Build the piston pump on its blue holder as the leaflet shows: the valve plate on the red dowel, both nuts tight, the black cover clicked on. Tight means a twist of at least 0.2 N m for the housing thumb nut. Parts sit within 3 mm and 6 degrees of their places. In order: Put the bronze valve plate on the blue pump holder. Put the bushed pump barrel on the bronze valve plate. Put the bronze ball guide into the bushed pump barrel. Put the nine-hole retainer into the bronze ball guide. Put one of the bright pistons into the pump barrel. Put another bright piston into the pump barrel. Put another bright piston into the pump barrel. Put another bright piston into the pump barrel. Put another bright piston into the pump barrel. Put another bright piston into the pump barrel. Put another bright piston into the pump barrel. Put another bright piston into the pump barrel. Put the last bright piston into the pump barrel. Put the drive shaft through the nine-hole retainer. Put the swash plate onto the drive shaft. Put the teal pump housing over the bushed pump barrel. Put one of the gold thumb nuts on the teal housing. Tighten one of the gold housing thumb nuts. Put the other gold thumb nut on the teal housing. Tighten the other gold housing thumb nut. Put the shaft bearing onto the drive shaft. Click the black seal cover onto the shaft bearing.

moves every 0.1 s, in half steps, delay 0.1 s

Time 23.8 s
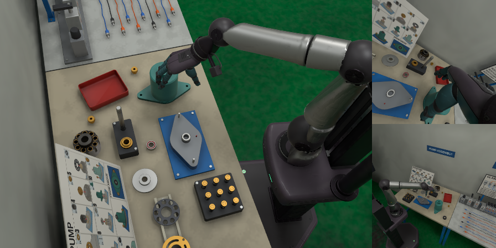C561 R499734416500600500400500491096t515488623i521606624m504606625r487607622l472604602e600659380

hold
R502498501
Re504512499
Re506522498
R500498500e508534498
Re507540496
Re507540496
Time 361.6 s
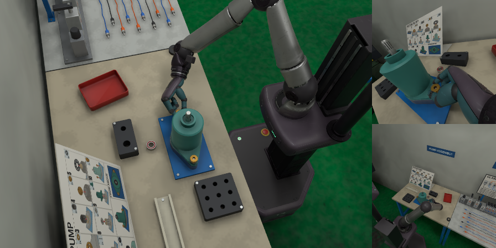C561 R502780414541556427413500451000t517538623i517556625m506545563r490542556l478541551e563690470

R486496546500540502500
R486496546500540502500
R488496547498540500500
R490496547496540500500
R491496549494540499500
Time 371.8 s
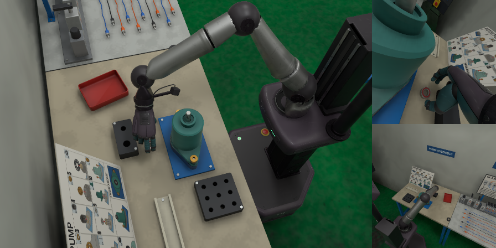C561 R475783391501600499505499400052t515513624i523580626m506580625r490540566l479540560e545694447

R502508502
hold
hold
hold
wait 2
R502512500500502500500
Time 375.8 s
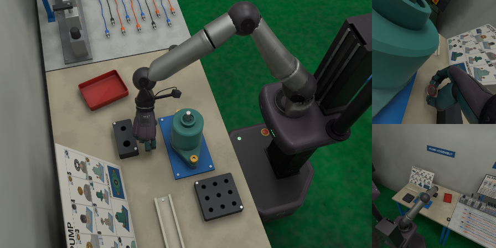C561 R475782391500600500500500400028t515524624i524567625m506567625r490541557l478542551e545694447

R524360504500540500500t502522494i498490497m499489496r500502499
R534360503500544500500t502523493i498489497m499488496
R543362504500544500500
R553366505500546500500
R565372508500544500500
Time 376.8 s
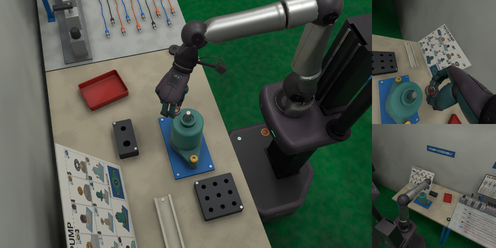C561 R497733393499600500445500417027t516525624i523567625m505566626r490543556l478542551e593670436

R553510509500512500500
R531524505
R514524503
hold
hold
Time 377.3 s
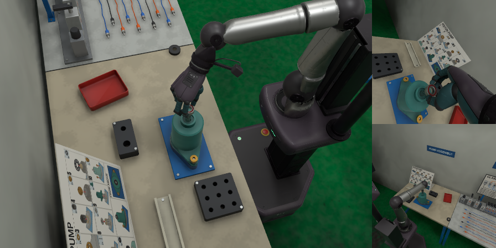C561 R506735394500600500439500421027t516525624i523567625m505566626r490543556l478542551e606669431

hold
R502500502t501522494
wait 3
R502506502
R502514500
R502522500
R502526500
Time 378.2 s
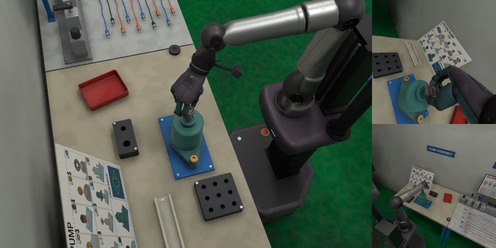C561 R506736394500600500439500421027t516525624i523567625m505566625r490543556l478542551e606669431

R500528502
R502530502t500523493m501489496
R502532502
R502532502
R500526502
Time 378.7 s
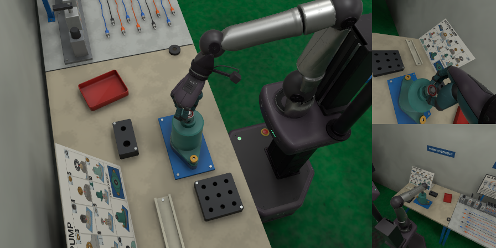C561 R506742394500600500439500421027t515525624i523567625m507567626r490543556l478542551e605669432

R500520502
R500512502
hold
hold
hold
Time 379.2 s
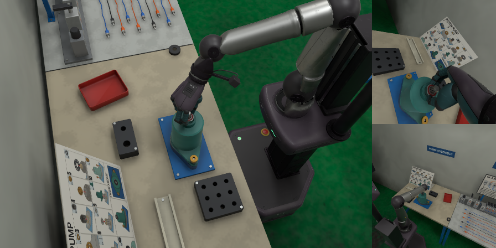C561 R506746394500600500439500421027t514525624i524567625m507567626r490543556l478542551e603669432

Rt501512498i499494499m500494498
R500504502t499500500i500500501m500499500
Rt500498500i500502500m500502500
Rt500496500i500504500m500504500
Rt500492499i500511499m500511499r500499502l500499501
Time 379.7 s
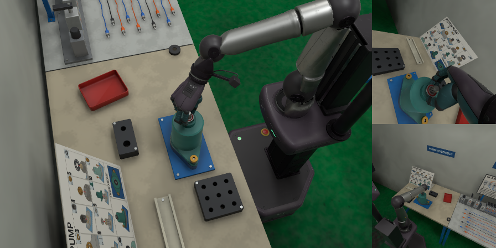C561 R506746394499600500439500421030t514523625i524567626m507568626r490543556l478542551e603669432

Rt500492500m500512500r500497503l501497503
Rt500496500i500505500m499512500r500498506l500498505
Rm499503500r500499504
R502490502t501501500m500498500l500500502
R502474502r500500502l501500502
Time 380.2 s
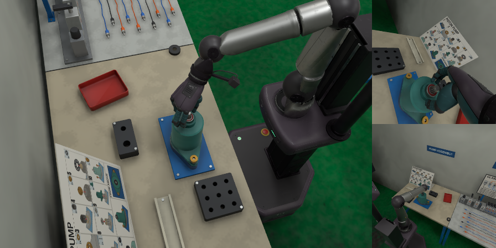C561 R506747394500600500439500421049t514515624i524578625m506581625r490540561l478539556e603669432

R501452506t500491500i500510500m500508500r500500502
R501430510r500500502
R497426532500502500500r500500502l500500502
R494438567500506500500r500500502
R492464601500510500500r500500502
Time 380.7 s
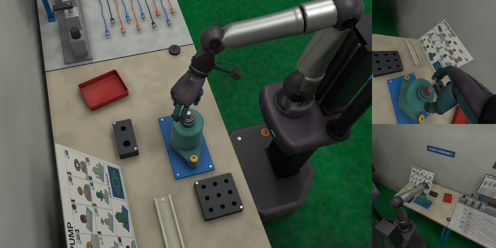C561 R506737395500600500439500421065t515507624i524587626m506587625r490540564l479539558e606669431

R488488626500514500500
R487508638500516500500
R487520642500518500500
R487530640500518500500
R487536638500518500500
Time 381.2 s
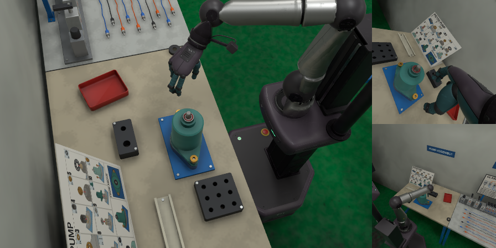C561 R504734419499600500431500427066t515506624i524587626m506587625r490540566l479539559e606669431

R487542638500520500500
R487546638500520500500
R487550636500520500500
R487554634500520500500
R488558632500520500500
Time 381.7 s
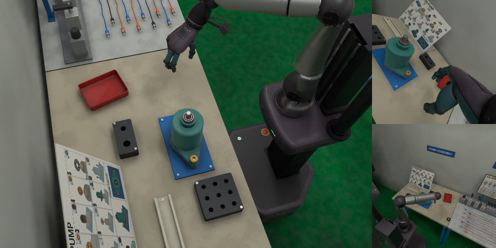C561 R501743447499600500422499437066t515506624i524587626m506587625r490540566l479539559e599669435

R488560630500520500500e451512553
R490564628500520500500
R490568626502520500500
R490574622502520500500
R489580618502520500500
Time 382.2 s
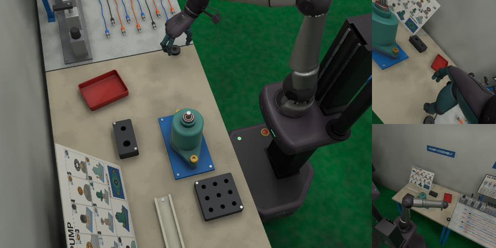C561 R498756474500600499414499449066t515506624i524587626m506587625r490540566l479539559e588672446

R491586611500518500500
R492594603500516500500
R492596587500514500500
R494592567
R498578544502506502500
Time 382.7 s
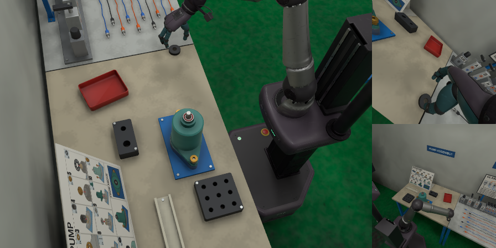C561 R496774497500600499408500460066t515506624i524587626m506587625r490540566l479539559e577679461

R500558524502504502500
R501536508
hold
hold
hold
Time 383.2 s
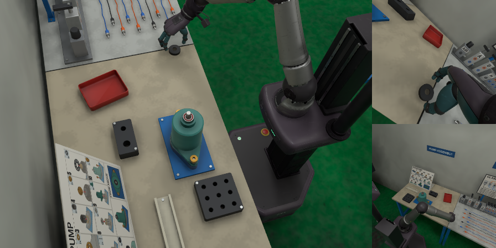C561 R495786502500600500407500463066t515506624i524587626m506587625r490540566l479539559e573683468

hold
hold
hold
hold
R502500500
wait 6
R502498498
hold
hold
R504512496
R504524496
R504534496
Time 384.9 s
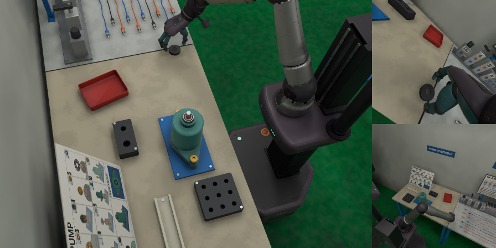C561 R495787502500600500407500463066t515506624i524587626m506587625r490540566l479539559e573683468

R504532498
R502522500
hold
hold
Rt500505500i500496500m500495500
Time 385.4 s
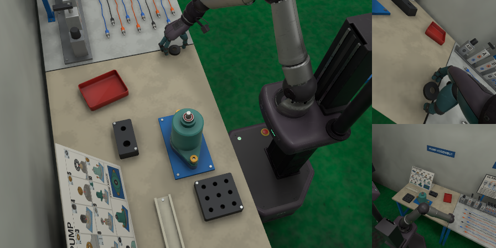C561 R495792502500600500407500463066t515506624i524587626m506587625r490540566l479539559e571685470

hold
Rt500505500i500496500m500495500
Rt500504500i500495500m500495500
Rt500504500i500495500m500495500
Rt500504500i500495500m500495500
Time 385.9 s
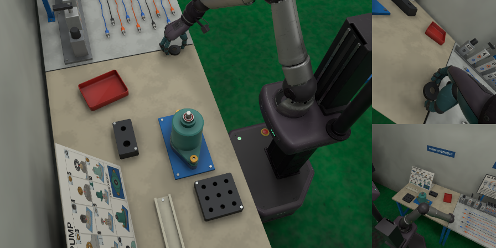C561 R495792502500600500407500463053t515513624i524581626m506580625r490540566l479539559e571685471

Rt500504500i500495500m500495500
Rt500504500i500495500m500495500
Rt500499500i500495500m500501500
Rt500501500i500499500m501500500
Rt501509499i499496499m500496499r500500499
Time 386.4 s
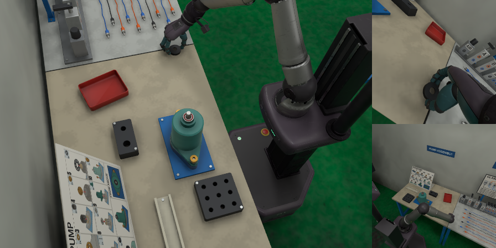C561 R495792502500600500407500463047t515514625i524575626m506577625r490540566l479539559e571685471

Rt502519497i499493498m500491498r500500497l501500497
Rt502523495i499490498m499490497
Ri499490498r500500497
Rt501522495i499488498m500489497r500500497l500500498
Rt501522496l500500498
Rr500500497l500501498
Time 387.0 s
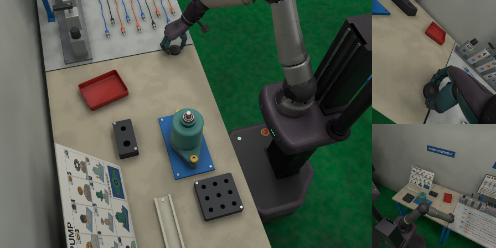C561 R495792502500600500407500463043t515517624i524574625m506575625r490540562l479539556e571685471

hold
Rr500501497l500501498
R502490498
R504476498
R504454482500498500500i499489498r499501498l500501498
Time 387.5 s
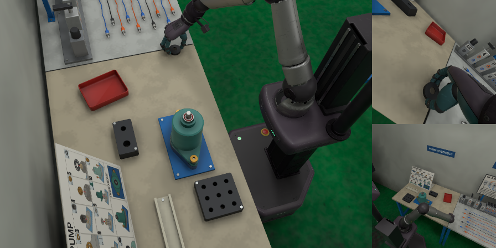C561 R495792502500600500407500463043t515517624i524574625m507575625r490541558l479540553e571685470

R506432457500496500500
R509416429500494500500
R513410404500492500500r500502499
R514410392500490500500
R513412384500488500500
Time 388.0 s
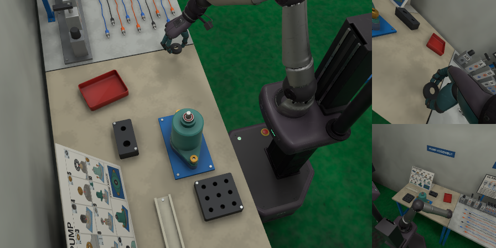C561 R497777490500600500408500460043t515517624i524574625m507575625r490542556l478541551e577678461

R513416380500488500500
R514420378500486500500
R516422378500486498500
R516424378498486498500
R514426376498486500500
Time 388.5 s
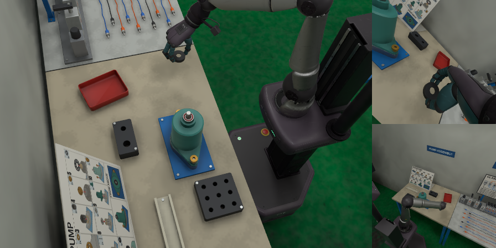C561 R499760466500600500413500452043t515517624i524574625m507575625r490543556l478541551e589671444

R514428376498486500500
R516430374500486500500
R516430374500486500500
R516432372500486500500
R514434372500488500500
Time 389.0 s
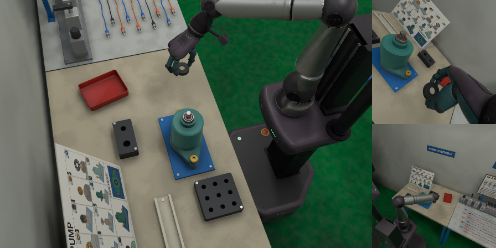C561 R502746440500600500418500443043t515517624i524574625m507575625r490543556l478541551e602669434

R514438370498488500500
R516442370498488500500
R516448368498488500500
R515456366500488500500
R516472374500490500500
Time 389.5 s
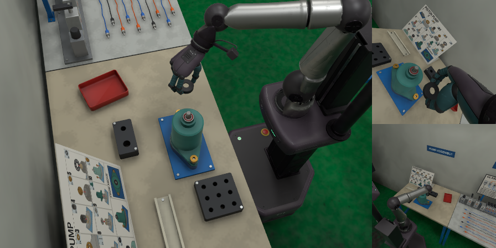C561 R504734412500600500423500436043t515517624i524574625m507575625r490543556l478541551e610669429

R513494388
R510512419498496500500
R506524453
R504524482
hold
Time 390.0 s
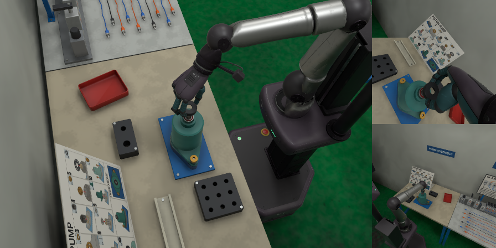C561 R506734394500600500426500433043t515517624i524574625m507575625r490543556l478541551e611669430

R502506500
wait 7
R500500504
hold
hold
R500498504
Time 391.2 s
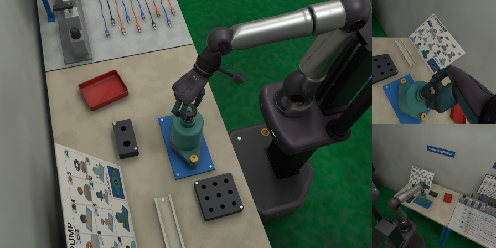C561 R506735393500600500426500433043t515517624i524574625m507575625r490543556l478541551e610669430

hold
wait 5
R500506500
R500514498
R500522498
R500526500
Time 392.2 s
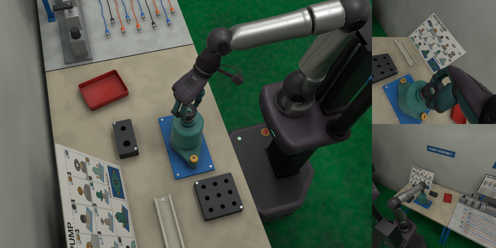C561 R506737393500600500426500433043t515517624i524574625m507575625r490543556l478541551e610669430

R500528502
R502530502
R500532502
R500532502
R500530502
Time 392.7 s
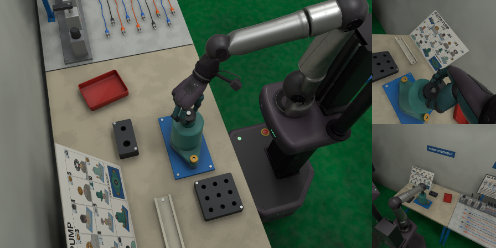C561 R506743393500600500426500433043t515517624i524574625m507575625r490543556l478541551e608669431

R502524502
R500516502
R500510502
hold
hold
R500504502
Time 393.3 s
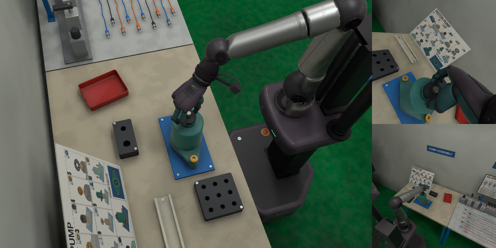C561 R506746393499600500426499433043t515516624i524574625m507574624r490543556l478541551e607669431

R500500502
R500498502
R500494502
hold
hold
hold
